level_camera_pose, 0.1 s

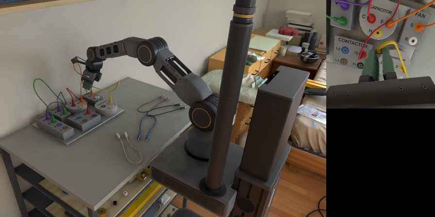R -353 610 1243, -35 93 12, 17 -7 98, 11. Base. Camera 772, 2 50 86, 100 -4 0
R412652561465593512517493598011 B500500500

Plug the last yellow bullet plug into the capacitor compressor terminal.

R405663562451586513523498597000
